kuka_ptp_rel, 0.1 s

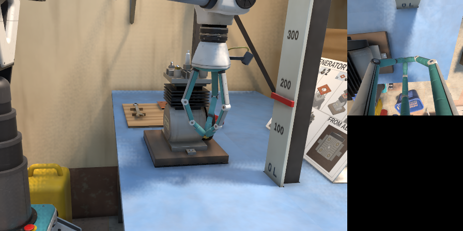R joints 95 57 -94 74 -89 86 -43, 610 -374 879, 0 -1 -100, -49 -87 1, 1, tips 0 -7 197, 6 3 198, -6 4 198. Torso joints 309. Camera 443 -1052 1121, 13 95 -29, 99 -12 5

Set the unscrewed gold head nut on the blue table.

PTP_REL {A1 -1.73, A2 -0.62, A3 -0.31, A4 -2.63, A5 0.46, A6 -1.43, A7 7.79}
GRIP(0.0)
